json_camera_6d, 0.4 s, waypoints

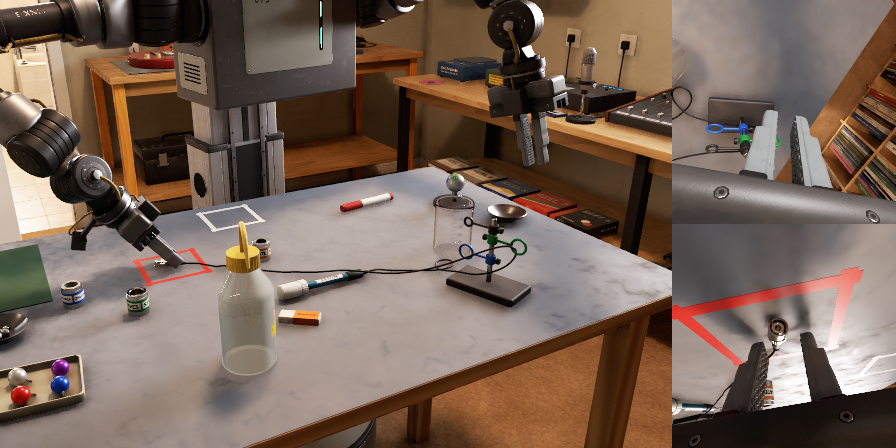R -291 57 1142, 54 61 58, -50 -32 80, 30. L 320 -107 1035, 21 95 22, 69 1 -72, 14. Base. Camera 504, 0 -92 -38
{"right": {"position": [-0.291, 0.057, 1.142], "rotation": [-0.677, 0.723, -0.137, -0.505, -0.321, 0.801], "gripper": 0.030}, "left": {"position": [0.320, -0.107, 1.035], "rotation": [0.687, -0.309, 0.658, 0.695, 0.014, -0.719], "gripper": 0.014}, "base": [0.000, 0.000, 0.000]}

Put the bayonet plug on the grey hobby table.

{"right": {"position": [-0.295, 0.037, 1.132], "rotation": [-0.677, 0.723, -0.137, -0.504, -0.321, 0.802], "gripper": 0.030}, "left": {"position": [0.319, -0.108, 1.035], "rotation": [0.687, -0.308, 0.658, 0.695, 0.013, -0.719], "gripper": 0.014}, "base": [0.000, 0.000, 0.000]}
